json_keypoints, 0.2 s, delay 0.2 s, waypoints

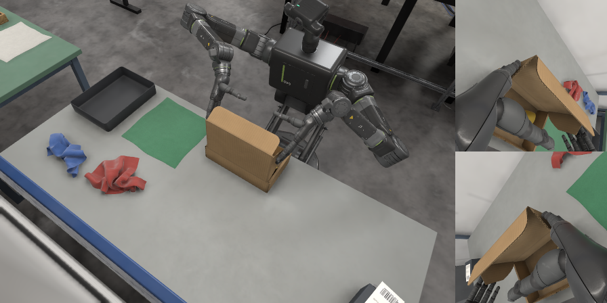R 511 -84 1089, 26 93 -26, 72 -37 -59, 96, tips 20 -13 123, 27 145 95, 8 155 99, -18 146 95, -38 124 85. L 510 93 1089, 28 -93 -26, -71 -38 59, 96, tips 20 13 123, 27 -145 95, 4 -154 101, -17 -147 96, -39 -126 82. Base. Camera 1175 321 1883, -50 -31 -80, -56 83 3
{"right": {"points": [479.7, -195.8, 1120.2, 469.4, -62.9, 1123.3, 553.1, -105.4, 1055.3], "thumb": [20.1, -12.7, 123.0], "index": [26.7, 144.6, 95.3], "middle": [7.9, 155.3, 98.6], "ring": [-17.9, 146.3, 95.5], "little": [-38.2, 123.6, 85.0]}, "left": {"points": [476.9, 204.0, 1119.9, 469.1, 71.0, 1123.4, 551.9, 114.9, 1055.0], "thumb": [20.0, 12.9, 122.9], "index": [27.5, -145.1, 95.3], "middle": [4.1, -154.3, 100.7], "ring": [-17.2, -146.6, 95.6], "little": [-39.1, -125.7, 82.1]}, "base": [0.0, 0.0, 0.000]}

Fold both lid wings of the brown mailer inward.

{"right": {"points": [479.9, -194.6, 1118.9, 468.8, -61.8, 1122.6, 553.1, -103.6, 1054.7], "thumb": [19.9, -12.3, 123.4], "index": [24.7, 137.9, 102.8], "middle": [3.9, 152.9, 102.6], "ring": [-17.0, 140.7, 102.2], "little": [-37.8, 122.8, 85.4]}, "left": {"points": [476.9, 203.8, 1118.8, 468.4, 70.8, 1122.4, 551.8, 114.3, 1054.5], "thumb": [19.9, 12.6, 122.9], "index": [26.9, -146.6, 93.0], "middle": [5.4, -150.1, 105.8], "ring": [-17.7, -145.1, 97.1], "little": [-39.0, -125.7, 82.2]}, "base": [0.1, -0.2, 0.000]}
